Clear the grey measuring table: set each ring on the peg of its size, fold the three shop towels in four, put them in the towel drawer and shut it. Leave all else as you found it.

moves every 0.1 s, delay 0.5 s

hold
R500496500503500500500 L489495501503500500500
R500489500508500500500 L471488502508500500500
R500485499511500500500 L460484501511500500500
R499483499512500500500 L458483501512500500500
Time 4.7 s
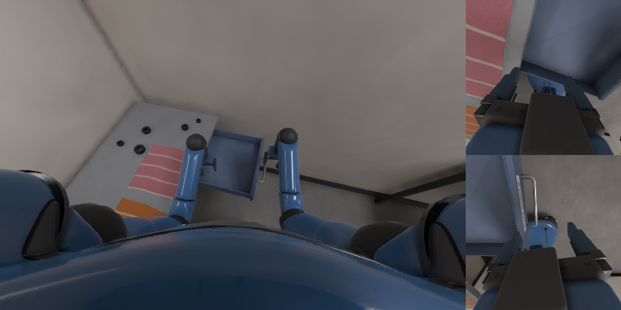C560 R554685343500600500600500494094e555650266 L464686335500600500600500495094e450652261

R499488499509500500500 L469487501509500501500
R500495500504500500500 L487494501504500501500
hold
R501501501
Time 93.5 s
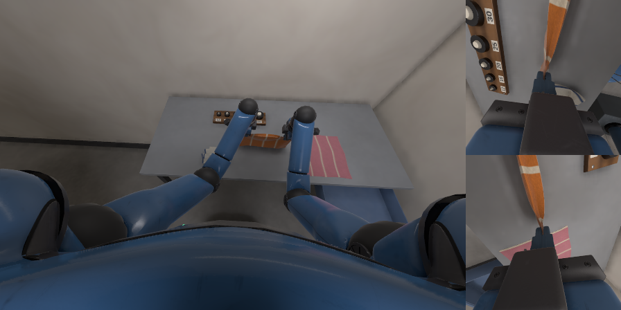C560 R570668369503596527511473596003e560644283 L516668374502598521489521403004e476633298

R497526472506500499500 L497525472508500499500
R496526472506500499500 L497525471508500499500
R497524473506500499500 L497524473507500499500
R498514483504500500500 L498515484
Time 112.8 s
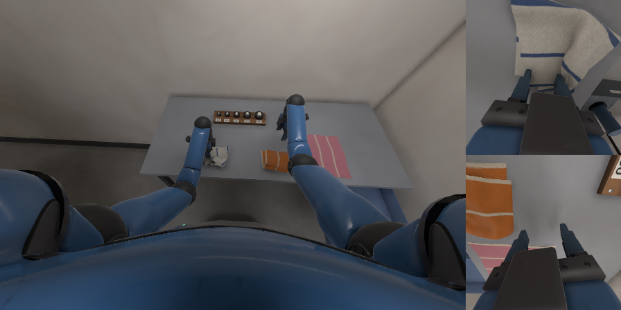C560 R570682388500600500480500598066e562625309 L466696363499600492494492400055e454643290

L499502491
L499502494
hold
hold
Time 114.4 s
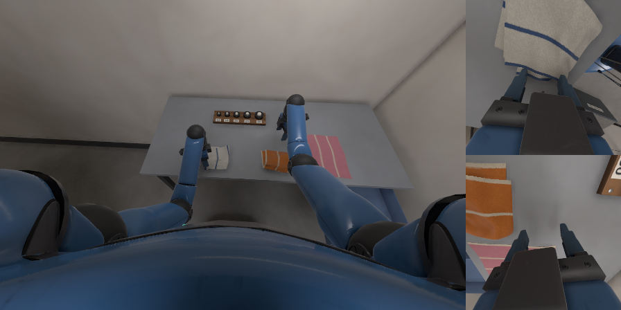C560 R570682388500600500480500598066e562625308 L462691350501600497528497404063e451649274

L500506500500500501497
L500504500500500501509
L500504502499502500500
L499504504499504500519
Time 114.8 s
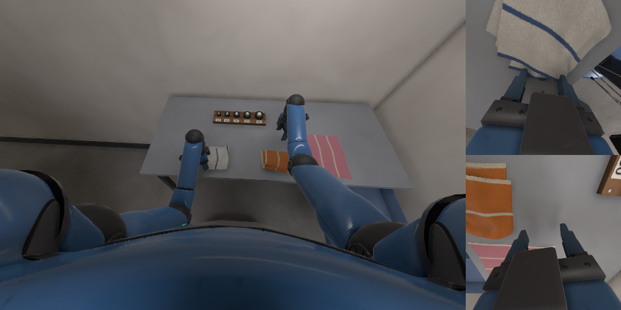C560 R570682388500600500480500598066e562625308 L460696347501600498540497408063e450651270

L499504506500505500500
L500504506499505500520
L500504505499504500500
L499504504499503500500
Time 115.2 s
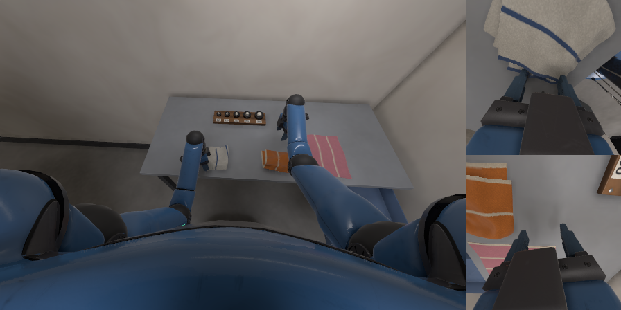C560 R570682388500600500480500598066e562625309 L460697348501600498540498408062e450651270

L499504503499502500500
hold
hold
hold
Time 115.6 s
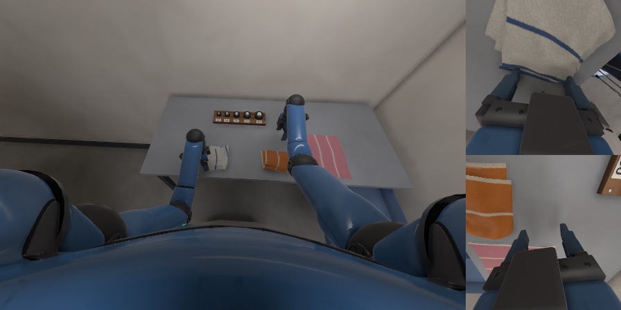C560 R570682388500600500480500598066e562625309 L460697350501600498533498406092e450650272

R490500498 L501482502504501499500
R482500496 L505463504508501499490
R487500496 L519461510507501499474
L533471515503502499500
L543485520499503500500
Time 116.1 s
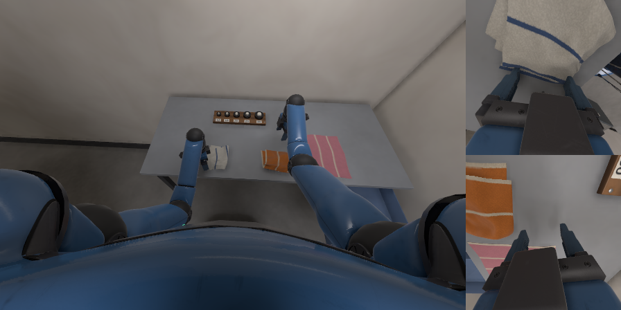C560 R570682388500600500480500598066e562625309 L460697351500600499531499405092e450650274

L548497522496503501500
L549501522494503501500
L548500521494503501500
L548500521497504501500
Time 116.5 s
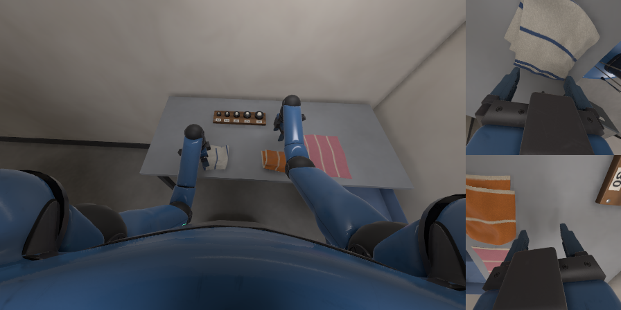C560 R565682386500600500480500598066e560627307 L464685353502600507531506405089e451650273

R499499499 L548500522500504500500
L548500522501503499500
L545500521501502499500
L528500513501502500500
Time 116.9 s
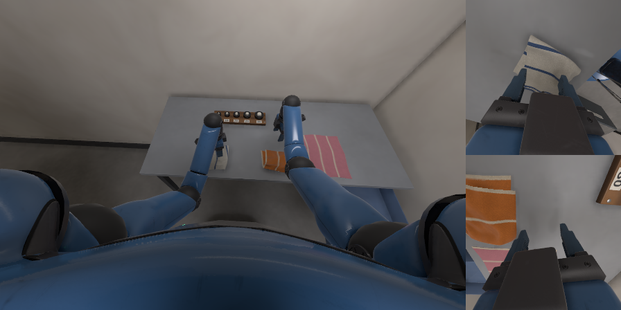C560 R565682386500600500480500598066e559627307 L483682362501600502526502404066e459644287

hold
hold
hold
hold
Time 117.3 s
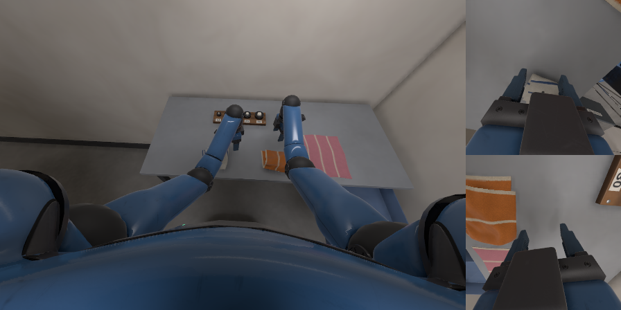C560 R565682386500600500480500598066e560627307 L505682372500600499521499402066e471633301

hold
L501500501
L500501502
L500500501
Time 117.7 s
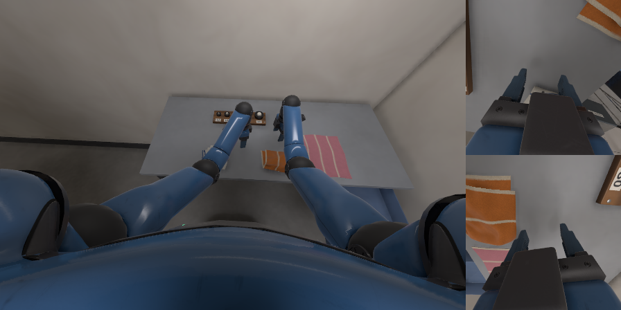C560 R565682386500600500480500598066e559627307 L512682375499600500520500402066e476628304

hold
hold
hold
B500497498
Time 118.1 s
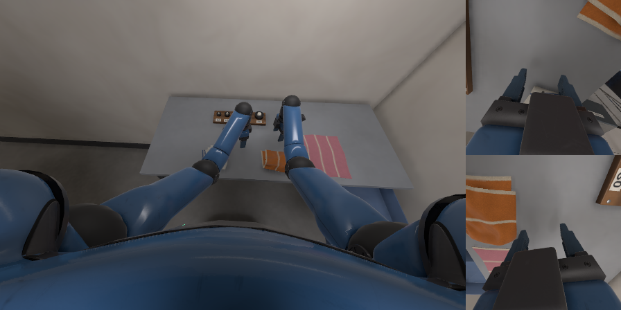C560 R565682386500600500480500598066e559627307 L512682375500600500520500402066e476628304

B501487490
B503473480
B505460471
B505451463
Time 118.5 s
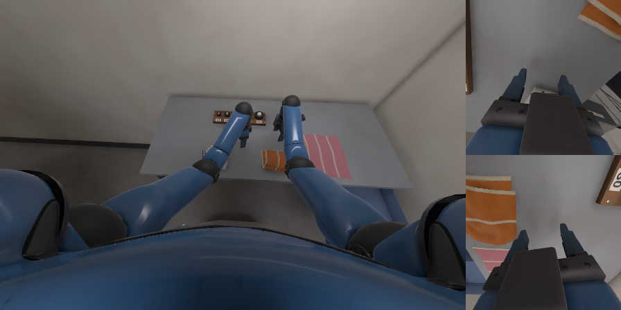C560 R565682386500600500480500598066e560627307 L512682376500600500520500402066e476628305

B505445458
B506442456
B506444458
B505450462
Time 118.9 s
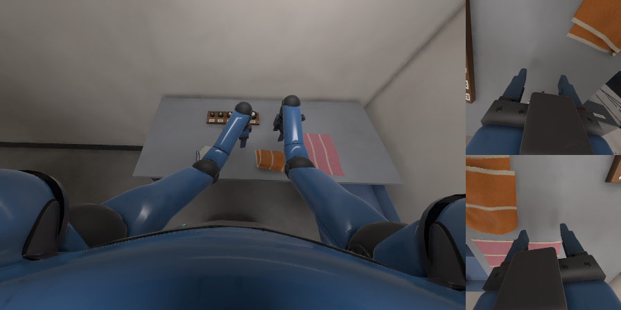C560 R567682387501600500480500598066e559627307 L513682376501600500520500402066e476628304

B504458468
B503469476
B502483486
hold
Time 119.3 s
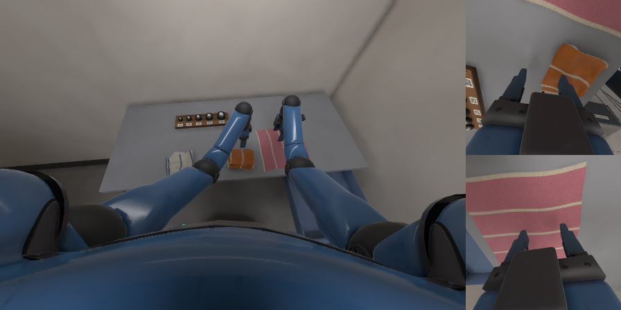C560 R565683386499600500480500598066e554627307 L511682376499600500519500402066e470628303

hold
hold
hold
hold
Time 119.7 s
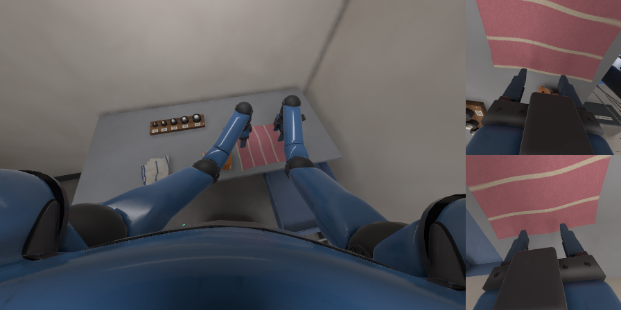C560 R564683386499600500480500598066e556627307 L511682376499600500520500402066e472628304

hold
hold
hold
hold
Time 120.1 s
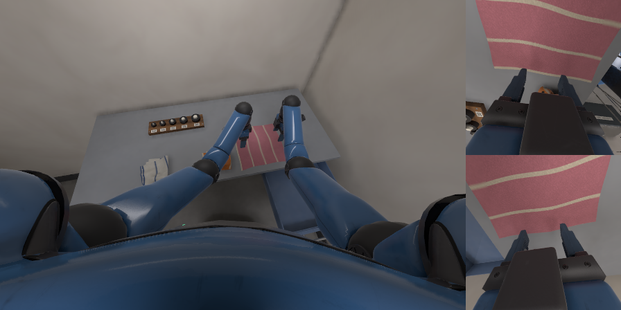C560 R566682386500600500480500598066e561627307 L512682376500600500520500402066e477628305

R499513500 L499513499
R500526500500499500500 L500526498500499500500
R500529500 L501529498500498500500
R500525501 L501525499
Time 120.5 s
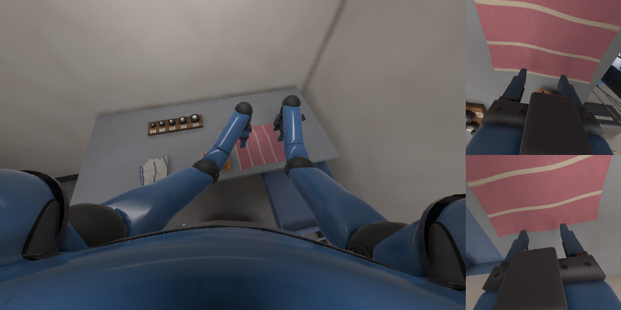C560 R565682386499600500480500598066e559627307 L511682376499600500519500402066e475628305

R499518500 L500518499
R499511499501499499460 L499511499500500499460
R500506499501499499460 L499506499500500499460
R500504500500500500460 L500504500501500500460
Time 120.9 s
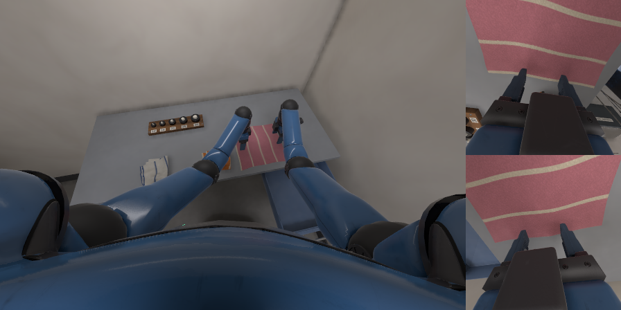C560 R565690387500600500479500598066e560627307 L512690375500600500521500402066e476629304

L500504499500500500490
R500503500500500500490 L500503499499500500490
R500503500500500500490 L499503500500500500490
R500503500500500500490 L499504500500500500490
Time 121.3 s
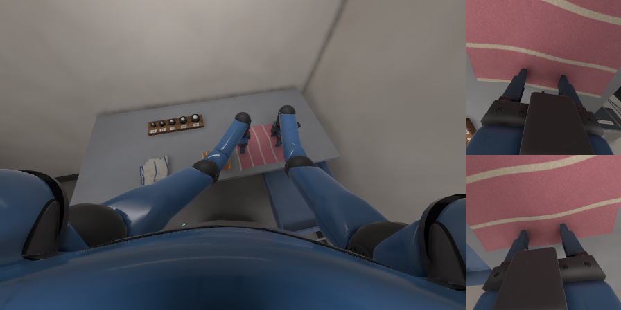C560 R565697387500600500478500598066e559626307 L512697375500600500521500402066e476628304

R500503500500500500490 L500503500499500500490
R500503500500500500490 L500503500499500500490
R500503500500500500490 L500504500500500500491
R500503500500500500490 L500504500500500500491
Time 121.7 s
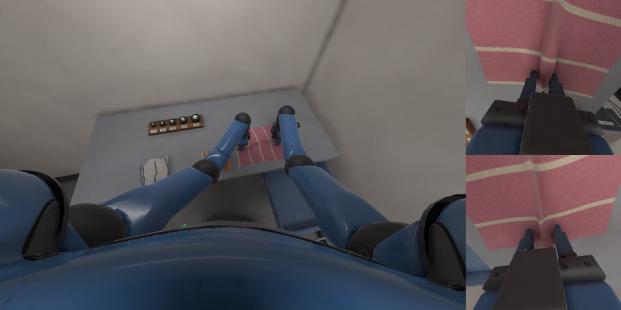C560 R565697387501600500478500598044e559626309 L512697375500600500521500402036e476628305

R500503500499500500490 L500503499500500500490
R500503500499500501490
R500503500500500501490 L499504500499500500495
R501503499500500500490
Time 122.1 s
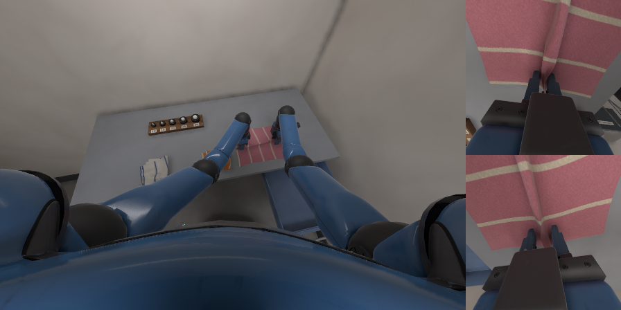C560 R565697387501600501478500598034e559626308 L512697376500600500521500402019e476628305

R501503499500500500490
hold
hold
R500503500500501500493 L499503499500500500490
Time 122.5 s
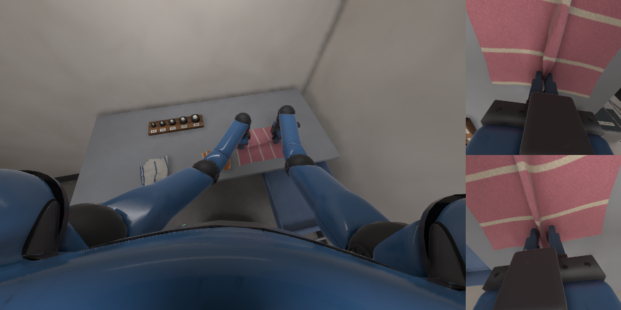C560 R565697387500600500478500598024e559625309 L512697375500600501521501402004e476629305

R500503500500501500493
R500503500499500500500
hold
hold
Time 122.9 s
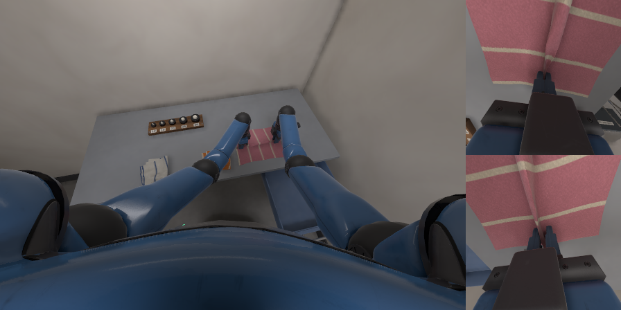C560 R565697387500600501478499598014e559626308 L512697376500600500521500402003e476628305

R498484506502500501500 L498485506501499500500
R497465512504500501500 L497466512503499501500
R496456514505500501495 L498456515505500501500
R496455512505500501500 L497455513505501501500
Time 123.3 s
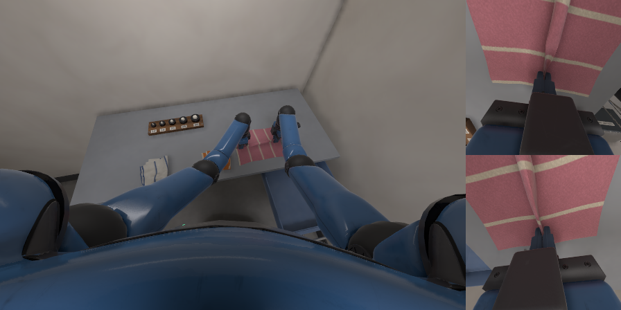C560 R565697387500600500479500598005e559626309 L512697375500600501521501402003e476629305

R496455512504500501500 L497455513504500501500
R497458512505500501500 L498458512505500502500
R499468505507500501500 L500468504507500502500
R501482494508500502500 L502482494508500502500
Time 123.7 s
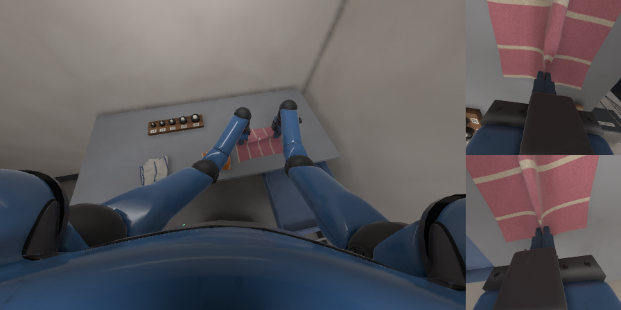C560 R564687390499600504479496598004e559626307 L511687378500600504522504402003e475629304

R503502482508500502500 L504502483508500502500
R505518475508500502500 L505518474508500502500
R506526472508500502500 L506526471508500502500
R506527472508500502500 L506527472508500502500
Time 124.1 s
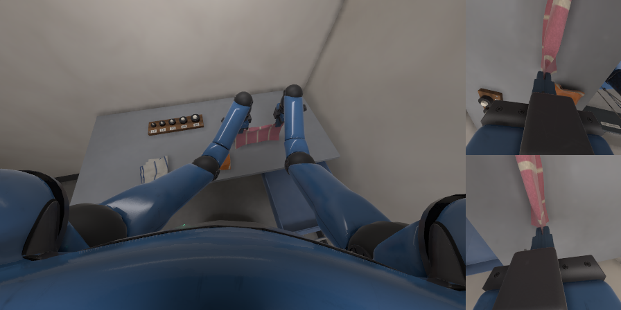C560 R563668395498599512479487597002e559624310 L510668384498599512521512403003e476626307

R506527472507500501500 L506526473508500502500
R506526473507500501500 L506526473508500502500
R506526473508500502500 L506526473508500501500
R506526472508500502500 L506526472508500501500
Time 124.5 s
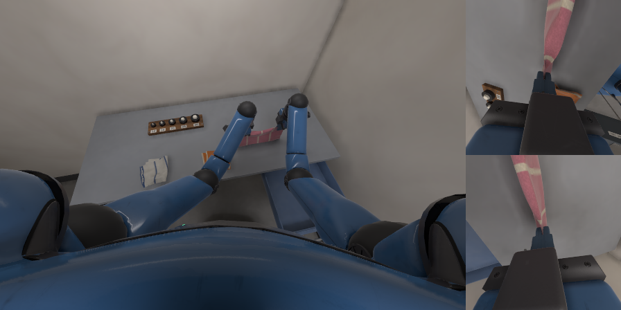C560 R564671387495597524479475595002e560634299 L512671376495597524521525405003e475634297

R506525472508500502500 L506526472508500502500
R506523474508500501500 L505523474507500502500
R503515484505500501500 L503514484504500501500
L501505495
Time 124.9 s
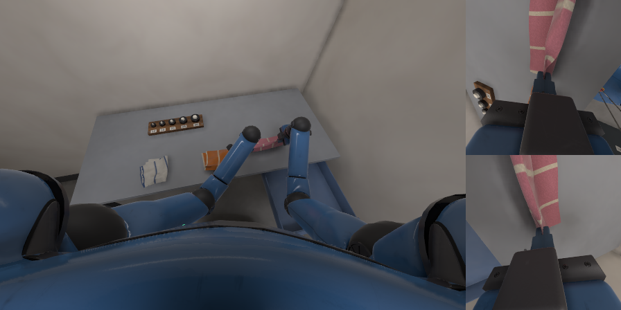C560 R567683375493593535480464591002e560645280 L515683364492593536520537409003e472643282

hold
hold
R500500500
hold
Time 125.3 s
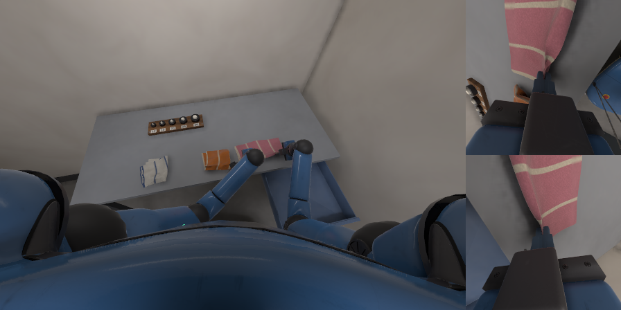C560 R569693364490588546481453586002e559651261 L517693352490588546519547414003e467648270

R501499499 L500499499
R501499499 L501499499
hold
hold
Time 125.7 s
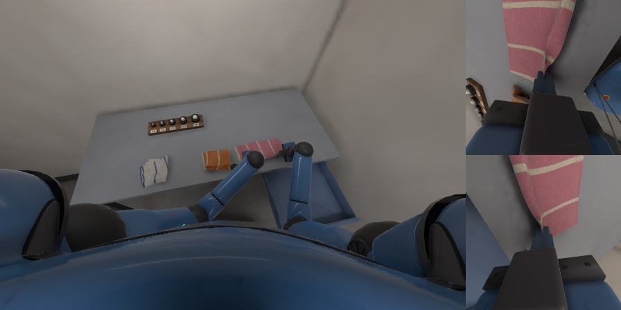C560 R569694363490588546481453586002e558652258 L517694352490588546519547414003e467649268

hold
R500498499500500500524 L500498499500500500523
R500497499 L500496499
R500496498 L500495499
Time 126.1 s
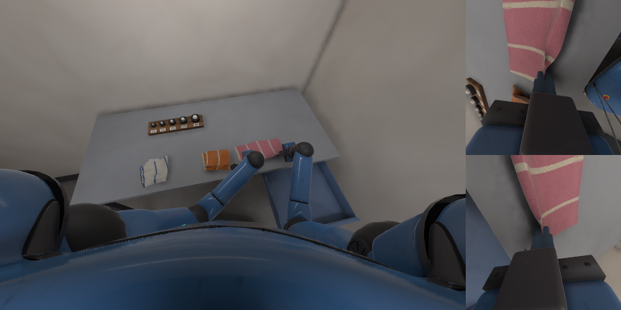C560 R570693363490588546481453586002e558652259 L517694352490588546519547414003e467649269

R500494497500501500540 L499493497500500500540
R499483493499504501540 L494482489500497499540
R496473489497509502540 L485472482500494498500
R490480494494519503531 L468478484499488496500
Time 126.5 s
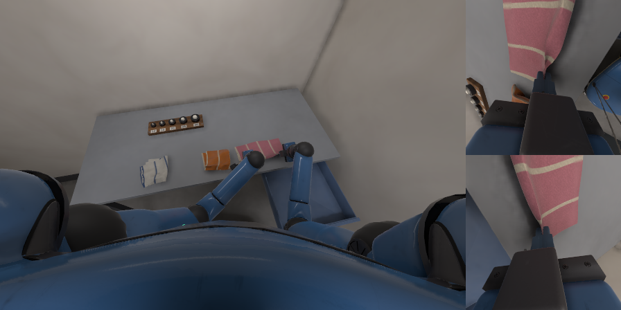C560 R570693363490588546481453586002e558652259 L517693351490588546519547414004e467649268

R484493503492527505500 L450491491497483495500
R480500510491531506500 L439499495496479494500
R479502512490532506500 L435500496496477493500
R479502512490532506500 L434499495497477493500
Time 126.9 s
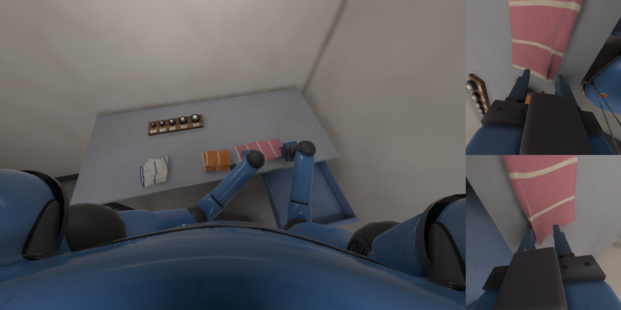C560 R569687361491589545486454588047e558652257 L515687348490589545522546414060e466649267

R479501511491531506500 L434498494497477494500
R479501510491531507500 L434498494497477494500
R478501509491532507500 L434498494497477494500
R478501510490532506500 L434499494496477494500
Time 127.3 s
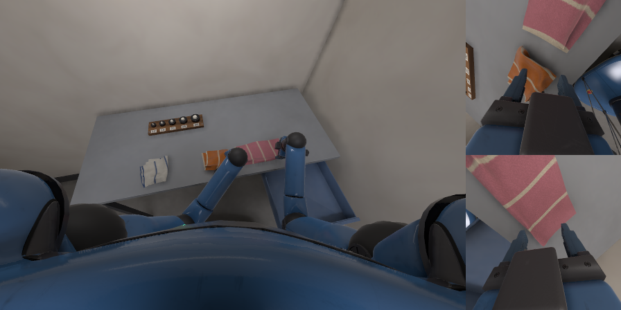C560 R562684362501593536526465590070e557651263 L494683344487591538548540422064e457652261

R478501511490532506500 L434499495497477494500
R477501511491531506500 L434499495497477494500
R478500510492529506500 L435498494497477494500
R486499506495518504500 L438498494497478494500
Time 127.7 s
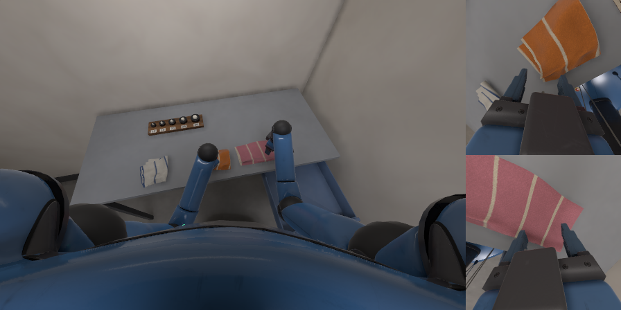C560 R553685367506598520569482570070e554647276 L465682342485595529576530442064e449653254

L441499495497479494500
L444501495497480494500
R501500499500500500500 L446503495497480495500
L447507495497481495500
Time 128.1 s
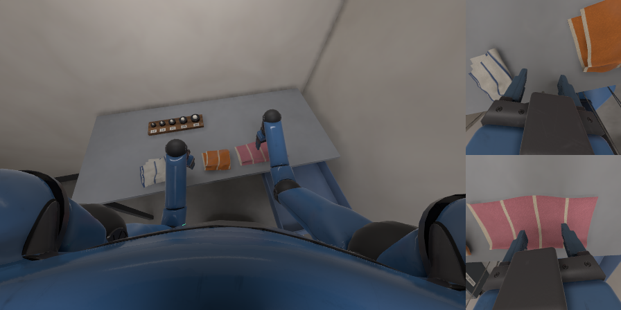C560 R543686372503600503595497532070e550640290 L436682339487597519594518471064e447653252

L451509496497483496500
L469506497498489498500
hold
hold
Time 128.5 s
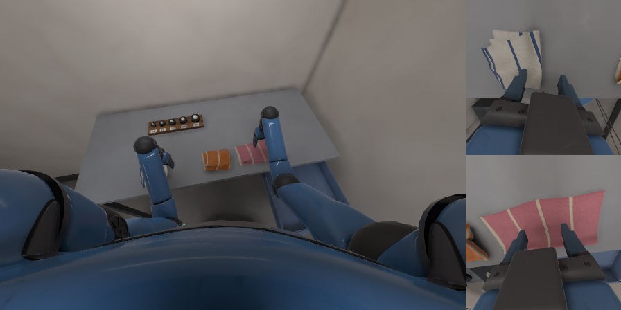C560 R541686373500600500598500522070e549637294 L411682337492599512600508501064e443652260

hold
hold
hold
R499500501 L499501501
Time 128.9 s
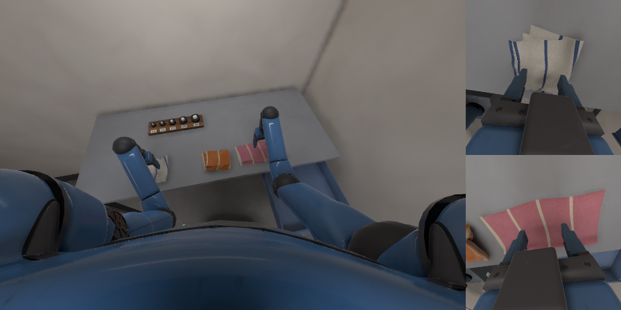C560 R541686373501600499598500522070e550637294 L394685335496600507598502521064e437651266

hold
hold
hold
R501512493
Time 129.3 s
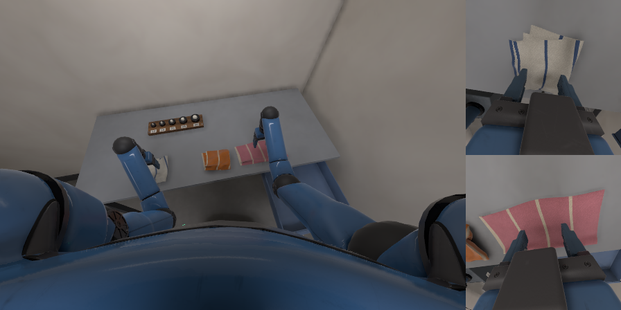C560 R541686373500600500598500522070e549637294 L394684335496600507598503521064e436651266

R501524488500501500500
R501524489
R500517493
R500513497
R500511499
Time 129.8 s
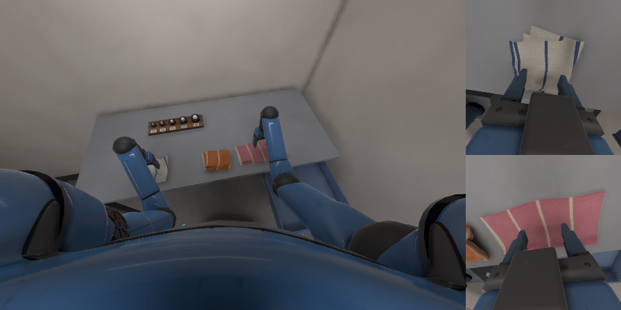C560 R541686373500600500598500522070e549637294 L394685335496600507598503521064e437651266

R500506500
L500500501
R501505500500500500490
R501505500500500500490
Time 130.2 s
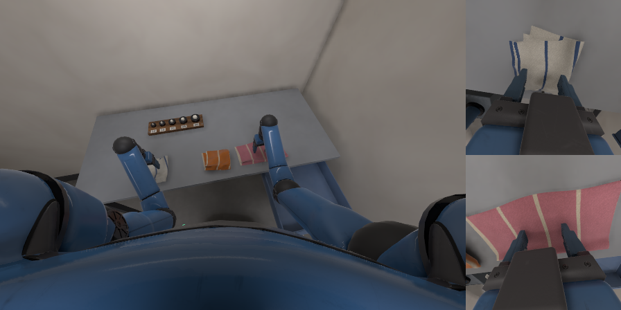C560 R541695369500600499598500521070e550640290 L394685335496600507598503521064e437651266

R500505499500500500490
hold
R501505499499500500490
R501505499499500500490
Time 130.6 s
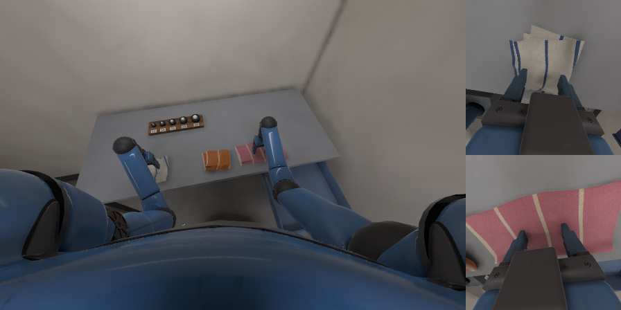C560 R541697369500600500598500521070e550640290 L394685336496600507598503521064e437651267

R501505499499500500490
hold
hold
R500505499500500500490
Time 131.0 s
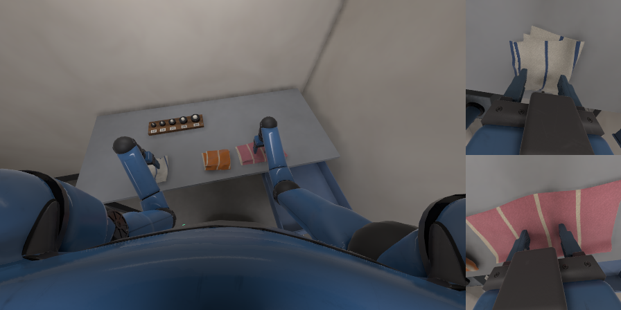C560 R541697369500600501598500521061e550640290 L394685336496600507598503521064e437651267

R500505499500500500490
R500505499499500500490
R501505499499500500490
R501505499500500500490
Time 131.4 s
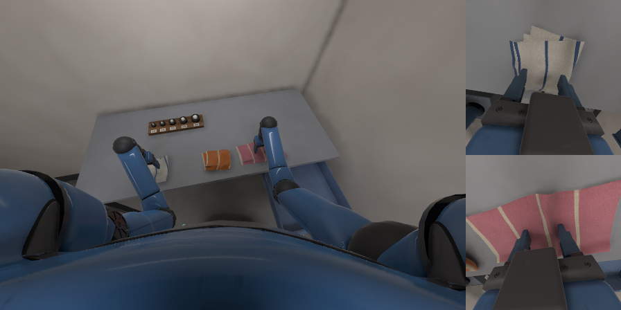C560 R541697369500600500598500521051e550640290 L394685336496600507598503521064e437651267

R501505499500500500490
R500505499499500500490
R500505499499500500490
R500505498499500500492
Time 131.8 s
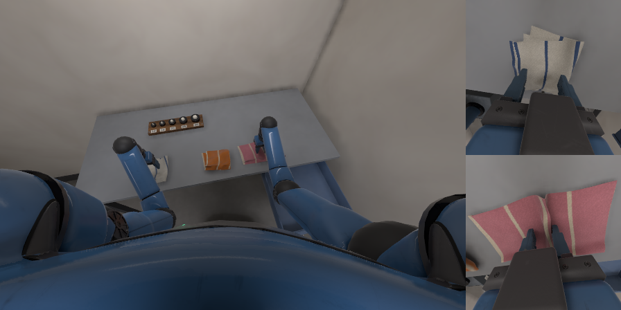C560 R541697369500600500598500521033e550640290 L394685336496600507598503521064e437651267

R500505498499500500492
hold
hold
hold
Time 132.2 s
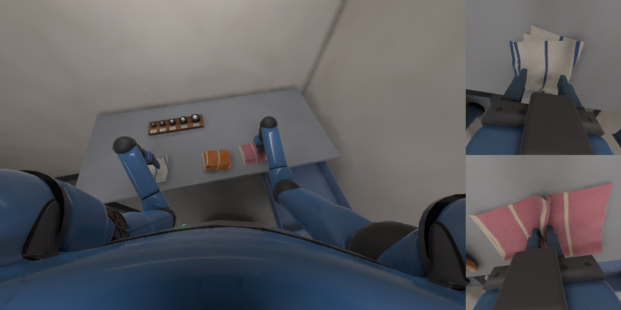C560 R541697369500600500598500521015e550640290 L394685336496600507598503521064e437651267

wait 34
R500503499
R500500499
R499498499
R499493499501500500495
R497479499504500500500
R495466498507500501500
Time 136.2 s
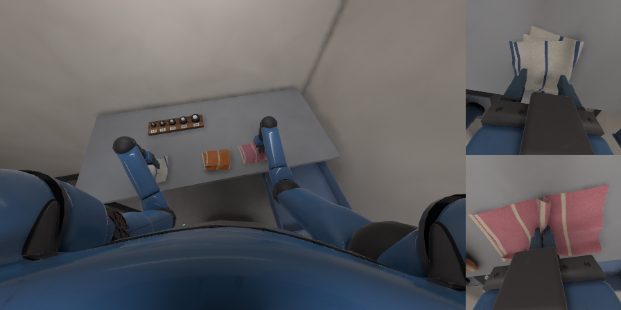C560 R541697369500600500598500521007e550640290 L394685336496600507598503521064e436651267

R493459498509500502500
R493458498510500502500
R493457499510500501500
R495460499509500502500
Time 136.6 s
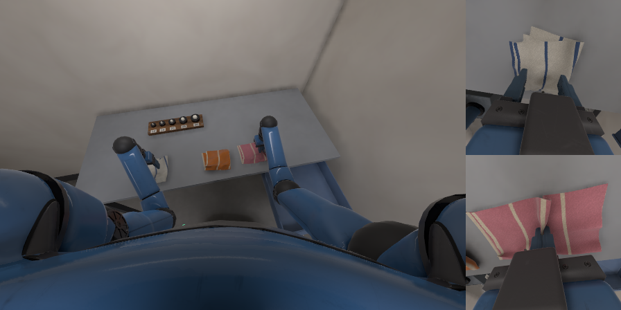C560 R541695368500600500598500521004e550640289 L394685335496600507598503521064e436651266

R505475501504500505500
R518494504499500507500
R525510506496499509500
R528520506494498509500
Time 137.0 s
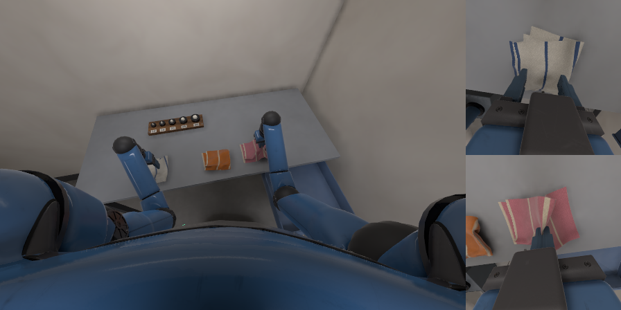C560 R538679368498599513598499521003e550643284 L394685336496600507598503521064e436651267

R529523506493499508500
R528522506492499508500
R528521505492499508500
R528521505493499508500
